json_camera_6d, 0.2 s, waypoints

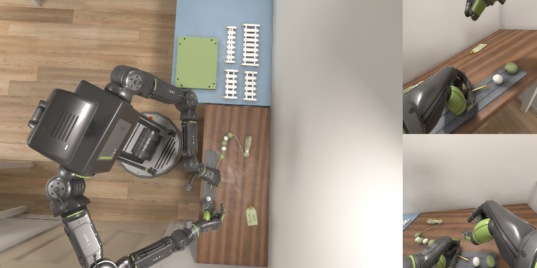R 72 319 1064, 30 -64 71, 95 27 -16, 13, tips 15 27 125, 15 66 126, 6 44 74, -10 40 66, -21 39 60. L 60 260 1231, 8 43 90, -95 -23 20, 0, tips 18 -37 106, 20 -51 108, 6 -45 63, -10 -43 56, -22 -42 51. Base. Camera 1263, 0 -11 -99
{"right": {"position": [0.072, 0.319, 1.064], "rotation": [0.092, -0.724, -0.684, 0.950, 0.269, -0.156], "gripper": 0.013, "thumb": [0.015, 0.027, 0.125], "index": [0.015, 0.066, 0.126], "middle": [0.006, 0.044, 0.074], "ring": [-0.010, 0.040, 0.066], "little": [-0.021, 0.039, 0.060]}, "left": {"position": [0.060, 0.260, 1.231], "rotation": [-0.298, 0.870, -0.393, -0.951, -0.235, 0.202], "gripper": 0.000, "thumb": [0.018, -0.037, 0.106], "index": [0.020, -0.051, 0.108], "middle": [0.006, -0.045, 0.063], "ring": [-0.010, -0.043, 0.056], "little": [-0.022, -0.042, 0.051]}, "base": [0.000, 0.000, 0.000]}

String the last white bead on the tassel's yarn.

{"right": {"position": [0.072, 0.319, 1.065], "rotation": [0.093, -0.724, -0.683, 0.950, 0.269, -0.156], "gripper": 0.013, "thumb": [0.015, 0.027, 0.125], "index": [0.015, 0.066, 0.126], "middle": [0.006, 0.044, 0.074], "ring": [-0.010, 0.040, 0.065], "little": [-0.021, 0.039, 0.059]}, "left": {"position": [0.061, 0.264, 1.231], "rotation": [-0.266, 0.887, -0.378, -0.959, -0.205, 0.193], "gripper": 0.000, "thumb": [0.020, -0.046, 0.101], "index": [0.021, -0.042, 0.102], "middle": [0.006, -0.044, 0.064], "ring": [-0.011, -0.043, 0.055], "little": [-0.022, -0.042, 0.051]}, "base": [0.000, 0.000, 0.000]}
